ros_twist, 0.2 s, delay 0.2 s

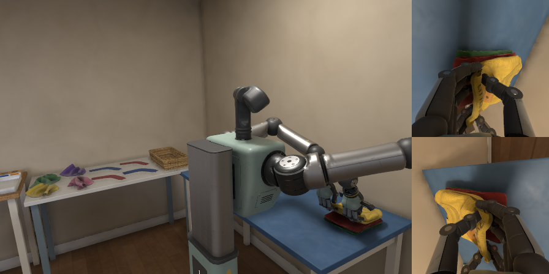R 534 -205 930, 48 4 -88, -88 4 -48, 4, tips 0 -5 141, 23 1 142, 0 17 148, -23 9 145. L 539 -81 931, 48 -6 -88, 88 2 48, 5, tips 0 7 142, 23 -6 144, 0 -16 147, -23 -10 146. Base. Camera -602 -825 1559, 50 84 -21, 86 -52 -5

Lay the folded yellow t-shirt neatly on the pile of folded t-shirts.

right_twist: {linear: {x: -0.008, y: 0.000, z: -0.011}, angular: {x: 0.00, y: 0.00, z: 0.00}}
right_gripper: {position: 0.000}
right_thumb: {thumb_x: 0.000, thumb_y: 0.000, thumb_z: 0.000}
right_index: {index_x: 0.000, index_y: 0.000, index_z: 0.000}
right_middle: {middle_x: 0.000, middle_y: 0.000, middle_z: 0.000}
right_ring: {ring_x: 0.000, ring_y: 0.000, ring_z: 0.000}
left_twist: {linear: {x: -0.008, y: 0.001, z: -0.011}, angular: {x: 0.00, y: 0.00, z: 0.00}}
left_gripper: {position: 0.000}
left_thumb: {thumb_x: 0.000, thumb_y: 0.000, thumb_z: 0.000}
left_index: {index_x: 0.000, index_y: 0.000, index_z: 0.000}
left_middle: {middle_x: 0.000, middle_y: 0.000, middle_z: 0.000}
left_ring: {ring_x: 0.000, ring_y: 0.000, ring_z: 0.000}
cmd_vel: {linear: {x: 0.000, y: 0.000}, angular: {z: 0.00}}
